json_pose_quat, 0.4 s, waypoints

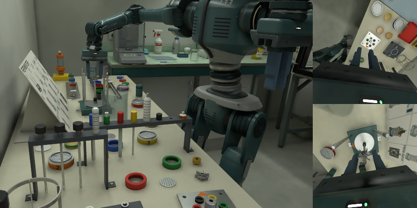R 372 -437 166, 2 0 -100, 96 -27 2, 43. L 361 419 332, 0 1 -100, 100 -6 0, 22. Base. Camera 864 693 449, -57 -76 -32, -81 59 5
{"right": {"position": [0.372, -0.437, 0.166], "rotation": [0.005, 0.798, 0.603, 0.007], "gripper": 0.043}, "left": {"position": [0.361, 0.419, 0.332], "rotation": [0.005, -0.727, -0.687, -0.003], "gripper": 0.022}, "base": [0.000, 0.000, 0.000]}

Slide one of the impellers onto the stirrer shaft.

{"right": {"position": [0.371, -0.438, 0.166], "rotation": [0.001, 0.798, 0.603, 0.002], "gripper": 0.054}, "left": {"position": [0.363, 0.417, 0.332], "rotation": [0.006, -0.727, -0.687, -0.003]}}
